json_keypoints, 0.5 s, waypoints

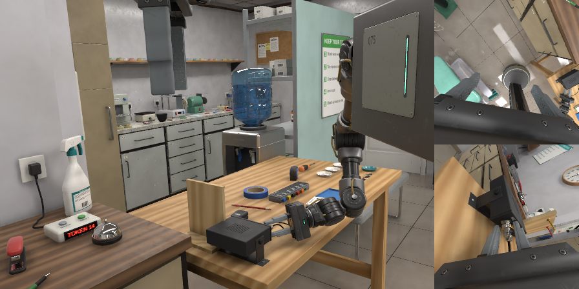R 316 -347 64, 96 22 -14, 18 -15 97, 29. L 497 302 534, 0 0 -100, 0 -100 0, 110. Base. Camera 445 682 535, 2 -98 -19, -100 -1 -5
{"right": {"points": [200.7, -373.7, 81.0, 312.2, -343.6, 40.4, 320.8, -350.8, 87.7]}, "left": {"points": [496.8, 302.2, 654.3, 496.7, 237.1, 534.4, 496.6, 367.1, 534.3]}, "base": [0.0, 0.0, 0.000]}

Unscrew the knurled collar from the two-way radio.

{"right": {"points": [232.7, -400.9, 131.4, 300.4, -333.6, 54.8, 334.2, -361.9, 75.2]}, "left": {"points": [497.3, 301.9, 654.2, 497.2, 236.8, 534.2, 497.2, 366.8, 534.2]}, "base": [0.1, 0.0, -0.001]}
